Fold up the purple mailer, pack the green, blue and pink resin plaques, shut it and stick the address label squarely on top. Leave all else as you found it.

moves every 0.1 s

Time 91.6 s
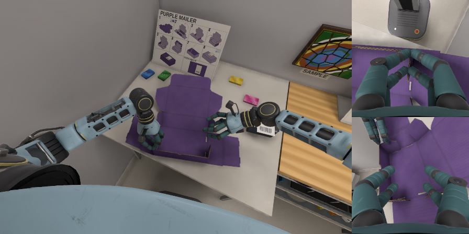C559 R532645325418556509534535587052t519465631i519533631m481534631r481467631e605579259 L471657308509593465401513510000t518507631i519494629m481489629r481503628e405603281 E513559

R507505553490511517500e459530525 Lt500498499
R501504529
hold
R499500501499501501500 Lm500503500
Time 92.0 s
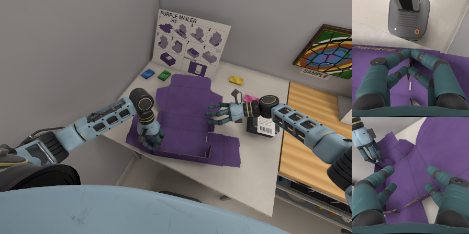C559 R534646338411544512535548581054t519465631i519535631m481535631r481465631e595587265 L471657307509593464401514510000t518507630i519494629m481489629r481503628e406603280 E513559

hold
Li500501500
Lt500499499r500500501
R499501501 Lm500504499
R500501502500501499500
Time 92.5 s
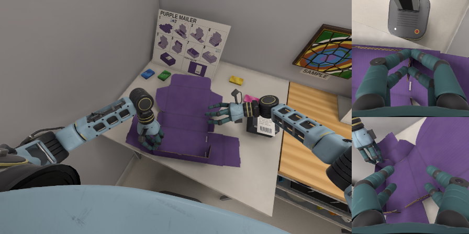C559 R534646338411544512535549580054t519465631i519535631m481535631r481465631e594587265 L471657308509593464401513510000t518507630i519494629m481489630r481503628e405603280 E513559

R500504499499502499500e501505495 Li500501500
R499511491e503509490
R498512481504499504500
R499507474512496511500
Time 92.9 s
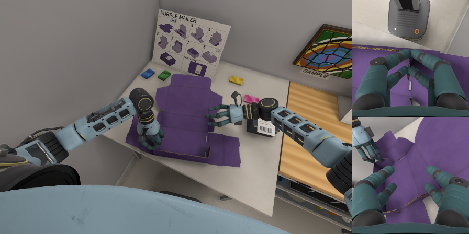C559 R533648336411544513536549580054t519465631i519535631m481535631r481465631e595589262 L471656308509593465401513510000t518507630i519494629m481489630r481503628e405603280 E513559

R501501470519494516500e501525470 Lr500499501
R502500468522494518500e495530467
R501504467520495516500e493528469
R498507468515496511500m500499500e495521473
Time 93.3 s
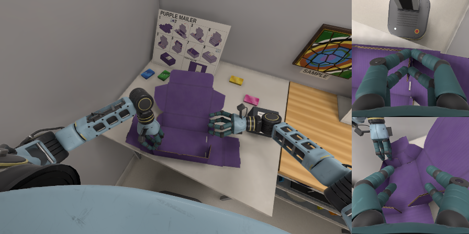C559 R534647327404524515523534591054t519465631i519535631m481536631r481465631e595597252 L471657308509593465401513510000t518508630i519494629m481489630r481503628e405603280 E513559

R495511470510497506500e500514477 Lm500505500
R493513471507498502500e502509479
R493517472504499501500m500503501e503507480 Lm500505499
R494519473502499500500m500507501
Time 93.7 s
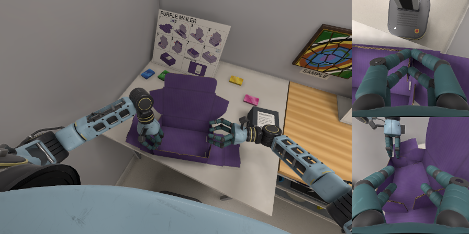C559 R533649317403518516520523595054t519465631i519535631m481527630r481465631e596601245 L471657308509593465401513510000t518508630i519494629m481489630r481503628e406603281 E513559

R495519478504498500500m500511502
R496516485509497499500m500515502
R497514492514497498500m500517502 Lr500499501
R498514495516497497500m500517501 Lt500498500i500502500m500506499
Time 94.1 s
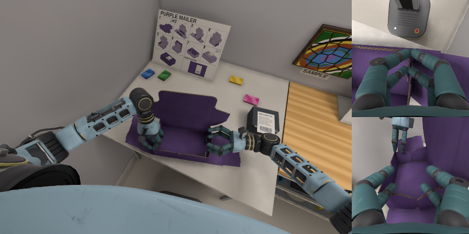C559 R532653311403517515518513598054t519465631i519535631m481528631r481465631e597602240 L471656308509593465401513509000t518507630i519494629m481489630r481503628e406603281 E513559

R496514498513497498500m500518501
R491512501507498499500m500520501
R490511504m500520500 Lt500498499r500498500
Rm500520500
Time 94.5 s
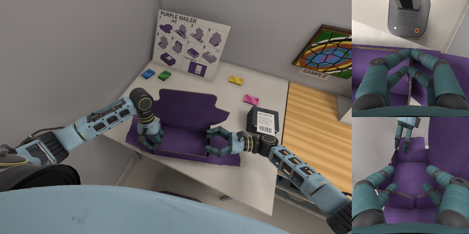C559 R530654311403517515515501599054t519465631i519535631m481531631r481466630e596603241 L471657309509593466401513509000t518507631i519494629m481489631r481502629e406603282 E513559

R494511504m500521499r500497501
Rm500521499
Rm500522499
Rm500522499r500496502
Rm500523498r500495502 L499506499
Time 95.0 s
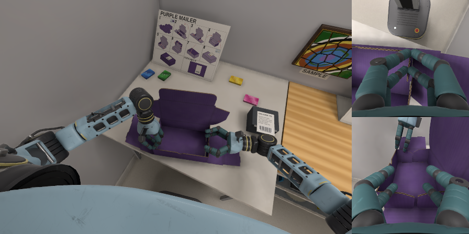C559 R529654311403517515515500599054t519465631i519535631m481532631r481467630e595603241 L471656309509594466401513509000t518507630i519494629m481489631r481502629e406603282 E513559

Rm500524498r500494502 L499495499
L497482501499499499500
Rm500523498r500493501 L489470507502491490500t500502500i500498500m500502499r500502501
Rr500493501 L480464514505481481500t500509501i500490501m500494500r500511502
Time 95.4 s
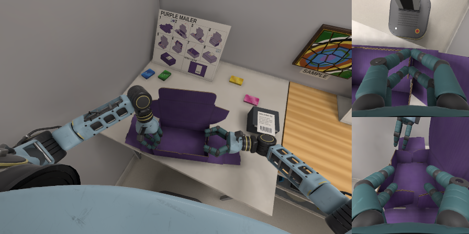C559 R528653311403517515515500599054t519465631i519535631m481535631r481466632e596603240 L470652308512593466402516507000t518508630i519493630m481492630r481503629e403601281 E513559

Rr500493501 L470466518507474474500t500513501i500486501m500489501r500516502
Rm500522498 L463470520508472472500r500514501e440460448
Rm500522498r500493500 L458475520509471471500t500505500i500493500e447458439
Rr500493500 L456482521510471471500i500498500m500498500r500503500e464470431
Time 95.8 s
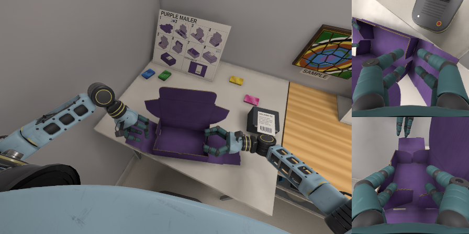C559 R529653311403517515515500599054t519465631i519535631m481536631r481466632e596604240 L460641314548586484413545481023t518520631i519481631m481482631r481518631e385590265 E513559

L454491521510471471500t500499500
Rr500492499 L452500522510470471500i500501500m500501500
L453513523510470471500t500499500
R503512503499500499500m500520498 L457524524510469472500t500499500i500502500r500499500
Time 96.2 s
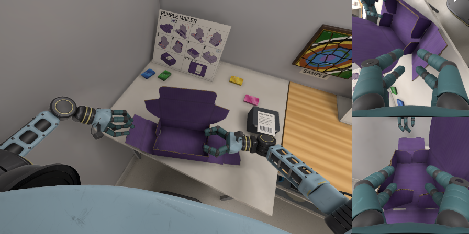C559 R529653311403517515515500599054t519465631i519535631m481536631r481466631e596604241 L446638321575564513443574464022t518519631i519481631m481482631r481518631e384590242 E513559

L464534524510469472500
L474539523509472472500
Rr500492500 L496537516506484476500t500499500i500501500m500501500
Rr500491500 L518528509504499482500
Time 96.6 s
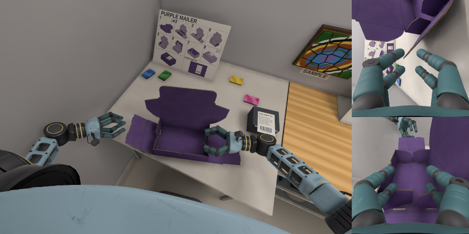C559 R529653311403517515515499599054t519465631i519535631m481537631r481465631e596604241 L436649328583536543482590461020t518518631i519482631m481482631r481518631e398604234 E513559

Rm500519499 L535508503501513486500
L542488501500519489500
L546477499499519493500
Rm500519499 L549475498500516496500
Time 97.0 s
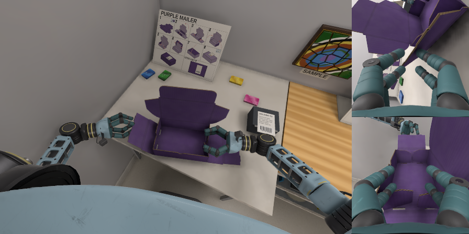C559 R528653311403517515515499599054t519465631i519535631m481536631r481465631e596604241 L448648327593522528489593464018t518517631i519483631m481483631r481518631e402608241 E513559

L551480496500510499500e501501505
Rm500518499 L550485495
L546492496
L539499496
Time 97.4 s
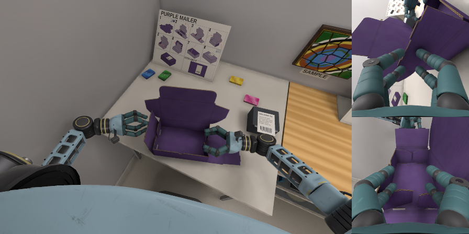C559 R528653311403517515515499599054t519465631i519535631m481537631r481465631e596604241 L464642325596521520486593465018t518517631i519483631m481483631r481518631e403609242 E513559

L522510497t501499500
L506518496501501500500t501506500i500494500m500494500r500506500
Rm500517499 L498521497508506503500t501514500i500489500m500489500r500511500
L499520498516512506500t500516500r500510500
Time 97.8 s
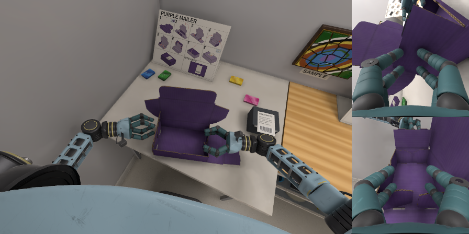C559 R528653311403517515515499599054t519465631i519535631m481537631r481465631e596604241 L469646323596521519486594468027t519522631i519478631m481479631r481522631e405610242 E513559

L502517500522517508500t500513500
Rr500491501 L504516500523520509500t500507500
L507517502517525507500t500498500
Rm500517498 L508519503510529507500t500495500
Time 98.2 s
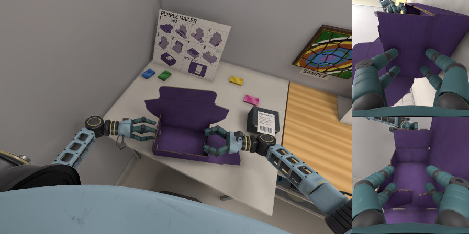C559 R528653311403517515515499599054t519465631i519535631m481536631r481464631e596604241 L470651321596527504474596496046t519533631i519471631m481472631r481528631e406611249 E513559

L506515504503523505500
Rm500516498
Rr500492500 Li500502500
hold
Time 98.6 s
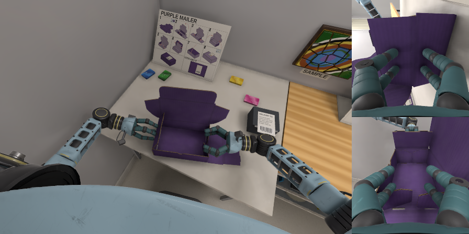C559 R529653311403517515515499599054t519465631i519535631m481535631r481463632e596604240 L470655321594530486470595505041t519529631i519471631m481470631r481528631e407611259 E513559

Rm500518499 Lm500502500
Rr500493499
L504501502501500507500m500502500
L507502501502499518500m500503500
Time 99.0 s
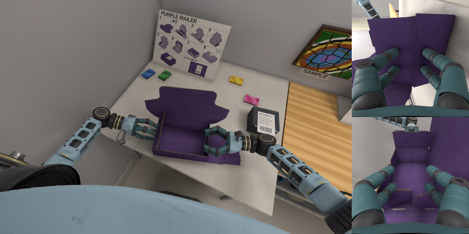C559 R529653311403517515515499599054t519465631i519535631m481535631r481464631e596604240 L471655321593534486467594506041t519529631i519472631m481470631r481528631e407611259 E513559

L510502501504499529500
Rm500518500 L512502500505499535500
L513502500505499537500m500504499
L513502500505499537500m500505499
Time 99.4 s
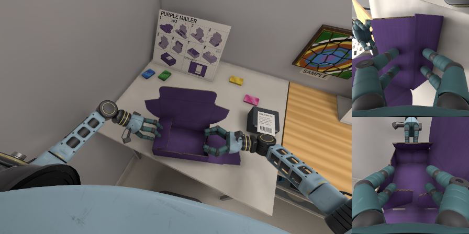C559 R529653311403517515515499599054t519465631i519535631m481536631r481465631e596604241 L473656321573567489433574509040t519529631i519472631m481471631r481528631e401607259 E513559

L512503500505499536500
Rm500517499 L510506501505500536500
L509508501505500535500
L509510502505500535500
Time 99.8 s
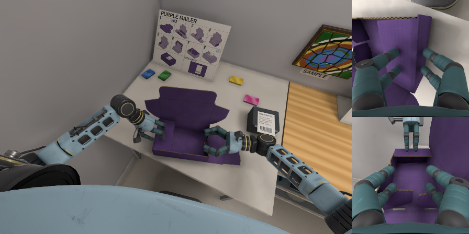C559 R528653311403517515515499599054t519465631i519535631m481536631r481465631e596604241 L475658320541591495410541513040t519529631i519473631m481475630r481528631e401606267 E513559

L509511502505500535500m500500501
Rr500492501 L509511502504500536500i500499501m500498502
L508511502503500530500m500496502
L505512503502500520500i500499500m500494502
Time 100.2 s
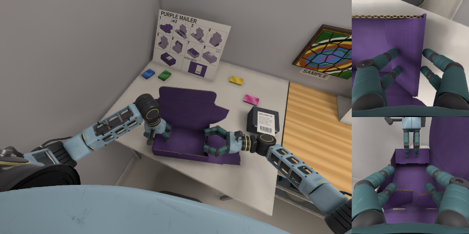C559 R528653311403517515515499599054t519465631i519535631m481536631r481464631e596604241 L477661320505600500401505514041t519529631i519472631m481477630r481528631e411608276 E513559

L502513503t500498499i500504499m500501500r500496499
Rm500516499 L498513503t500494499i500510498m500508499r500490498
L497512503r500491498
L496511502m500506499
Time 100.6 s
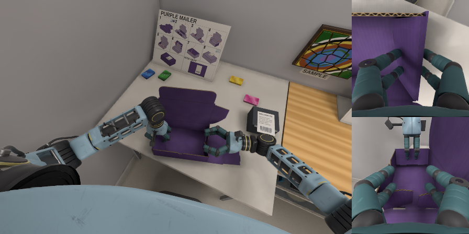C559 R528653311403517515515499599054t519465631i519535631m481536631r481464631e596604241 L476663321500600501401500514029t519524630i519479630m481481630r481523630e414609278 E513559

L496510502498500499500t500497500i500505499m500505499r500494499
L496508502i500505499m500505499r500494499
Rr500493500 L495506503498500496500t500494499i500508498m500509498r500490498
L495504503498500494500t500493498i500509497m500510497r500489497
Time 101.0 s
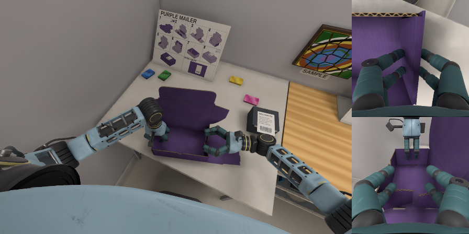C559 R528653311403517515515499599054t519465631i519535631m481536631r481464631e595604241 L475665320502600501401502514019t519519630i519484629m481485629r481518629e412609277 E513559

L495502503498500492500t500492498i500510497m500511497r500488497
L496501503498500491500t500493498i500510497m500512496r500488497
L497499503498500491500t500494499i500511497m500513496r500488497
Rm500516498r500493499 L498498502498500491500t500495499i500511496m500513495r500489496
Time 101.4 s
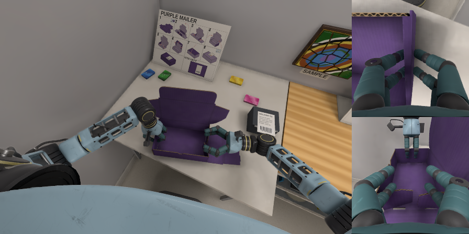C559 R528653311403517515515500599054t519465631i519535631m481536631r481464631e596604240 L473665320512599499402512513006t519512628i519490628m481490629r481511628e408608274 E513559

L499498502498500493500t500494499i500511496m500513495r500488496
Lt500494498i500513494m500515493r500487495
Rr500493500 Li500514493m500516492r500486494
Lt500494497i500515492m500518491r500485493
Lt500493497i500516492m500519490r500484493
Rm500517500 Lt500492497i500518491m500520489r500483492
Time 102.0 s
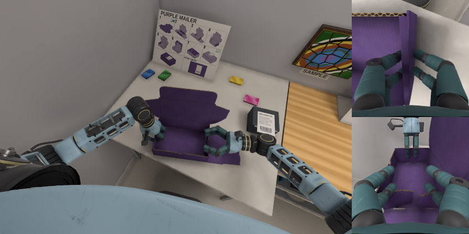C559 R528653311403517515515500599054t519465631i519535631m481535630r481464630e596604240 L473664320517599498402517513004t519511628i519490629m481490629r481510628e406607273 E513559

Rr500493501 Lt500492496i500519490m500521488r500482491
Rm500518500 Lt500491496i500520489m500522487r500481490
R502510502 L500501502t500490495i500521488m500523486r500480489
R501501502500500500500 Li500522487m500524485r500479489
Lt500489495m500525485
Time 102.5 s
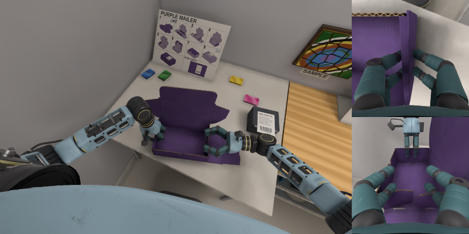C559 R528653311403518515515500599054t519465631i519535631m481536631r481464631e596603240 L473665320517599498402517513004t519510628i519490629m481490629r481510628e406607273 E513559

Li500524486m500526484r500477488
Rm500512499r500495500 Lt500488494i500524485m500527483r500476487
Rm500509499r500497500 Lt500487493i500525484m500527482r500475485
Rm500507499r500498500 Lt500486493i500526483m500528481r500474484
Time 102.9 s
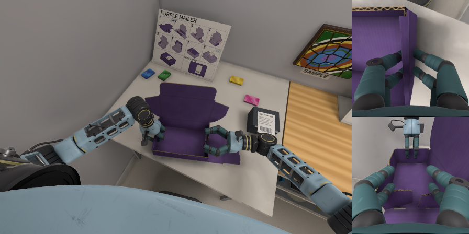C559 R528652311403517515515499599054t519465631i519535631m481543631r481461631e596603239 L473665320517599498402517513003t519510628i519491628m481491629r481510628e405607272 E513559

Rm500505500r500499500 Li500527482m500529480r500473483
R499499500m500504500 L500501499t500485492i500528481m500530479r500472482
R499492500t500496500i500504500m500507500r500496500 L500503499
R489489501t500485500i500515500m500518498r500483499 Lt499484491i500529479m500531477r500470480
